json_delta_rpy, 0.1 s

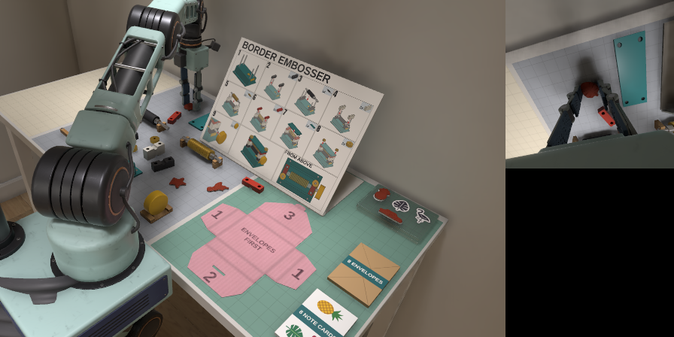R 586 409 24, 0 0 -100, 1 -100 0, 37. Base. Camera -168 -470 641, 62 50 -60, 67 -74 8

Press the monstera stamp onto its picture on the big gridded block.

{"arm": {"position": {"x": -2.1, "y": -1.2, "z": 12.7}, "rotation": {"roll": 0.0, "pitch": 0.0, "yaw": -0.2}, "grip": 0.00}}
